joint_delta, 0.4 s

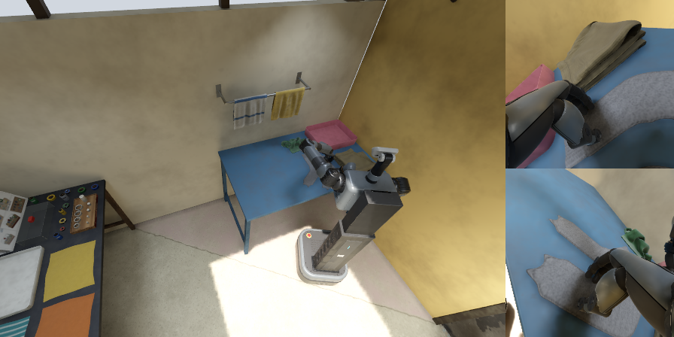R joints 24 34 -61 124 26 -67 18, 403 50 27, 0 -2 -100, 52 86 -2, 39, tips 17 19 123, 26 75 124, 6 75 124, -15 75 121. L joints 85 47 -105 90 108 -22 -19, 605 44 29, -1 0 -100, -40 91 0, 40, tips 17 -18 123, 26 -75 124, 6 -75 125, -15 -75 121. Torso joints 650. Base. Camera -811 689 1469, 66 1 -75, 7 -100 5

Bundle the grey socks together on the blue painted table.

R491498493484488519497501t500500500i500500500m500500500r500500500 L484487501484494507495501t500500500i500500500m500500500r500500500 B500500500
